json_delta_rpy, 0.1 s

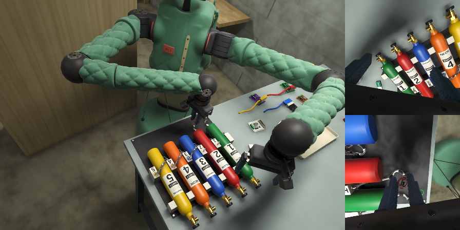R 539 203 65, 0 0 -100, -56 -83 0, 18. L 826 426 222, 0 0 -100, 0 -100 0, 110. Camera 1208 184 832, -65 -8 -76, -26 96 12

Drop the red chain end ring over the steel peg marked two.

{"right": {"position": {"x": 11.5, "y": 15.0, "z": 9.5}, "rotation": {"roll": -0.1, "pitch": -0.2, "yaw": -1.0}, "grip": 0.00}, "left": {"position": {"x": 0.0, "y": 0.1, "z": 0.0}}}
